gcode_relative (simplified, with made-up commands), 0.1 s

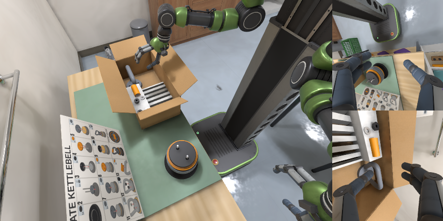R 449 -307 246, 80 1 -61, 61 0 80, 60, tips 0 -40 145, 12 38 147, -12 38 147. L 264 390 263, -14 -40 -90, 30 85 -43, 70, tips 0 44 145, 12 -43 147, -12 -43 147. Base. Camera 575 333 776, -18 -52 -83, -92 40 -5

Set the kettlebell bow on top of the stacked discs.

T1 G91 G1 X2.8 Y-20.1 Z-10.3 A-0.1 B0.5 C-0.1 S60.5
T2 G91 G1 X0.3 Y0.1 Z-0.1 A0.0 B0.0 C0.0 S70.0
